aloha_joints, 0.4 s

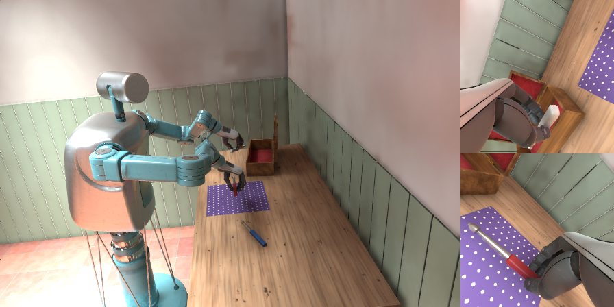R joints 97 19 -99 106 47 -82 93, 520 -20 79, -1 0 -100, 100 0 -1, 11, tips 16 33 124, 22 58 126, 5 59 126. L joints 58 38 -41 124 21 -105 28, 540 239 159, 18 37 -91, -98 19 -12, 12, tips 13 -31 124, 21 -56 126, 5 -59 125. Torso joints 242. Base. Camera 512 -1332 796, 0 92 -39, 100 -4 -9
[1.021, 0.659, -0.715, 2.172, 0.367, -1.826, 0.485, 0.12, 0.013, -0.031, 0.124, 0.021, -0.056, 0.126, 0.005, -0.059, 0.125, 1.696, 0.323, -1.721, 1.852, 0.822, -1.434, 1.630, 0.12, 0.016, 0.033, 0.124, 0.022, 0.058, 0.126, 0.005, 0.059, 0.126, 0.242, 0.000, 0.000, 0.000]

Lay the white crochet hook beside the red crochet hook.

[1.021, 0.659, -0.715, 2.172, 0.367, -1.826, 0.485, 0.00, 0.016, -0.044, 0.121, 0.020, -0.044, 0.121, 0.005, -0.058, 0.124, 1.634, 0.285, -1.755, 1.861, 0.745, -1.448, 1.697, 0.00, 0.017, 0.050, 0.118, 0.020, 0.046, 0.121, 0.005, 0.055, 0.124, 0.242, 0.000, 0.000, 0.000]
